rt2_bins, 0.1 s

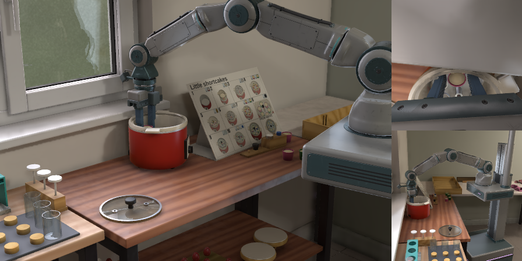R 742 86 785, 0 1 -100, -4 -100 -1, 42. Base. Camera -368 1485 1343, 53 -79 -31, -83 -55 -1

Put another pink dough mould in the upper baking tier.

0 125 127 139 128 128 128 158 128 128 128
